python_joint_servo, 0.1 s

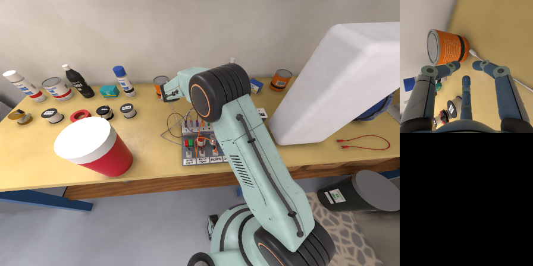R joints -29 47 78 -81 13 -80, 711 336 106, 74 18 -64, -66 3 -75, 28, tips 0 -22 147, 19 11 147, -20 11 146. Torso joints 317. Base. Head -5 55. Camera 41 204 639, 57 -5 -82, -9 -100 0
arm.servo_j([-0.505, 0.815, 1.363, -1.412, 0.234, -1.404])
arm.gripper.move(0.028)
arm.move_thumb(0.000, -0.022, 0.147)
arm.move_index(0.019, 0.011, 0.147)
arm.move_middle(-0.020, 0.011, 0.146)
torso.move(0.317)
base.move(0.000, 0.000, 0.000)
head.move(-0.086, 0.958)

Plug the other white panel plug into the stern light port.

arm.servo_j([-0.515, 0.906, 1.321, -1.710, 0.262, -1.226])
arm.move_middle(-0.019, 0.011, 0.146)
